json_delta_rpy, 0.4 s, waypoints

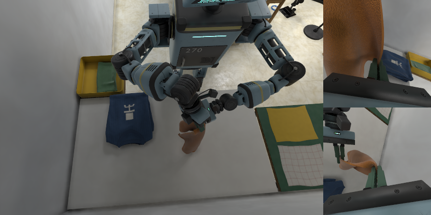R 572 -113 503, 41 38 -83, 71 44 55, 4. L 485 -119 333, 28 -91 -30, -95 -30 1, 3. Base. Camera 708 -280 1114, -35 3 -94, 6 100 1

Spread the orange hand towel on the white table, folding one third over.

{"right": {"position": {"x": -0.1, "y": 0.0, "z": 0.3}, "rotation": {"roll": 0.0, "pitch": -0.1, "yaw": 0.1}, "grip": 0.00}, "left": {"position": {"x": -0.1, "y": -0.1, "z": 0.1}, "grip": 0.01}, "base": {"forward": 0.0, "left": 0.2, "turn_left": 0.0}}
